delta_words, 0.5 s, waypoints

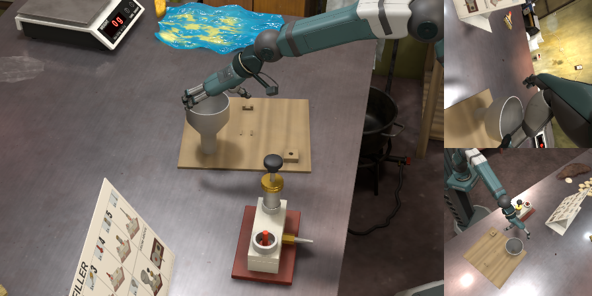R -25 1121 1484, -9 90 42, -97 1 -24, 96, tips 15 -31 112, 21 124 112, 4 125 113. Base. Camera 1334, -1 65 76, 100 1 0

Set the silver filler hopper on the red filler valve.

R left 27 down 12 away 54 cw 4 tipleft 1t500499500i500500500m500501500 B500500500
